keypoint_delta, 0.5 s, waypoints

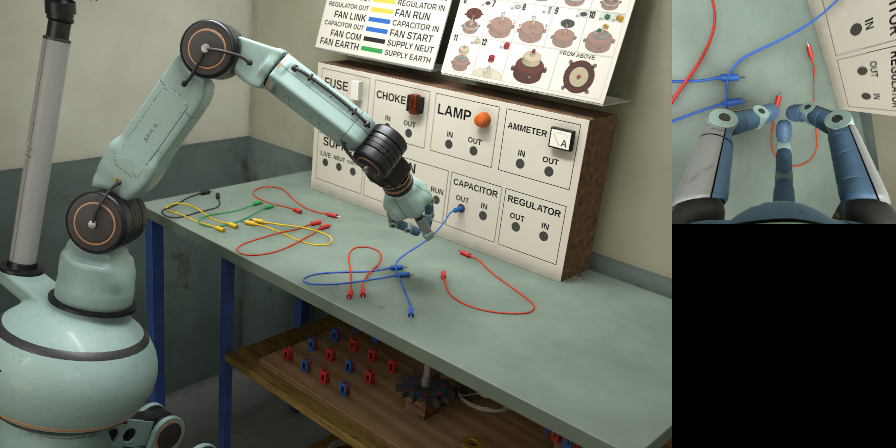R 212 518 1456, 44 75 50, 90 -34 -29, 10, tips 0 -15 144, 10 6 144, -10 6 144. Base. Camera 630, 2 34 94, 100 -7 0

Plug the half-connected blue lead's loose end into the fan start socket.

R509486466460548412468538469t500497502i506504503m495503503 B500500500
